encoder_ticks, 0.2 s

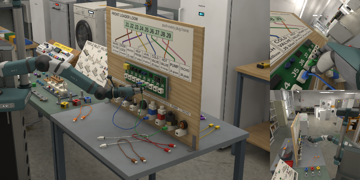R joints -81 69 55 -39 94, 159 872 252, -48 87 10, 88 48 -1, 21, tips 15 21 125, 15 70 125, 6 44 74. Torso joints 668. Base. Camera 2334 711 995, -94 5 -33, 6 100 -1
1121,2837,2672,1607,3117,21,15,21,125,15,70,125,6,44,74,668,0,0,2048

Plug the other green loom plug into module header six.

1120,2838,2670,1608,3117,26,15,15,125,15,70,125,6,44,74,668,0,0,2048
